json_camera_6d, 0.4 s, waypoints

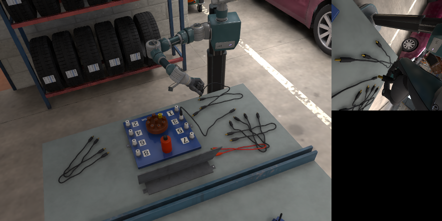R 230 -99 1784, 73 68 3, 28 -34 90, 3, tips 15 35 106, 18 60 107, 6 45 62, -10 43 56, -22 42 51. Base. Camera 1283, -9 -73 -68
{"arm": {"position": [0.230, -0.099, 1.784], "rotation": [-0.616, 0.651, 0.443, 0.284, -0.342, 0.896], "gripper": 0.003, "thumb": [0.015, 0.035, 0.106], "index": [0.018, 0.060, 0.107], "middle": [0.006, 0.045, 0.062], "ring": [-0.010, 0.043, 0.056], "little": [-0.022, 0.042, 0.051]}, "base": [0.000, 0.000, 0.000]}

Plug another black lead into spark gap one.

{"arm": {"position": [0.183, -0.104, 1.803], "rotation": [-0.393, 0.657, 0.643, 0.485, -0.447, 0.752], "gripper": 0.000, "thumb": [0.018, 0.042, 0.103], "index": [0.020, 0.052, 0.103], "middle": [0.006, 0.045, 0.062], "ring": [-0.010, 0.044, 0.055], "little": [-0.021, 0.041, 0.051]}, "base": [0.000, 0.000, 0.000]}
